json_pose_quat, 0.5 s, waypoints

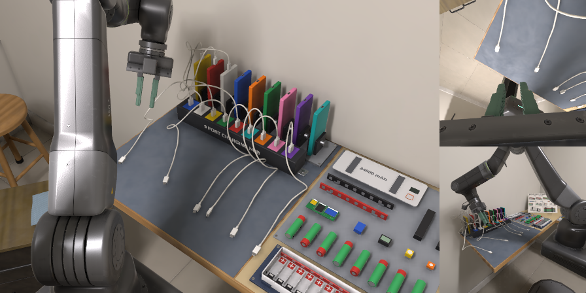R 475 282 173, -49 -13 -86, 60 -76 -22, 23. Base. Camera -119 -424 836, 58 46 -67, 60 -80 -2
{"arm": {"position": [0.475, 0.282, 0.173], "rotation": [0.025, -0.902, -0.342, 0.261], "gripper": 0.023}, "base": [0.000, 0.000, 0.000]}

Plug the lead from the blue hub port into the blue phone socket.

{"arm": {"position": [0.400, 0.324, 0.051], "rotation": [-0.066, -0.878, -0.125, 0.457]}}
